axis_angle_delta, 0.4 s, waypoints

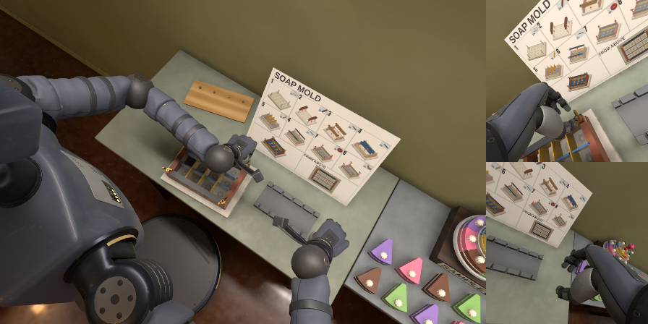R 440 -371 199, -1 0 -100, 100 -1 -1, 36, tips 15 21 125, 24 72 126, 6 72 126, -10 40 66, -21 39 59. L 468 -56 123, 0 -2 -100, -96 -29 0, 8, tips 15 -31 124, 15 -64 125, 6 -44 74, -10 -40 66, -21 -39 59. Base. Camera 200 -334 1054, 25 28 -93, 75 -66 1

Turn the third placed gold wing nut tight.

right position: 0.0 0.0 -0.1; thumb: 0.0 0.0 0.0; index: 0.0 0.0 0.0; middle: 0.0 0.0 0.0; ring: 0.0 -0.1 -0.1; little: 0.0 0.0 -0.1
left position: 0.0 0.0 -1.0; rotation: 0.03 0.00 1.00 32.2; gripper: 0.9; thumb: 0.0 0.1 0.0; index: 0.0 0.0 0.0; middle: 0.0 0.1 0.0; ring: -0.1 0.0 0.0; little: 0.0 0.1 0.0
base: 0.0 0.0 0.0
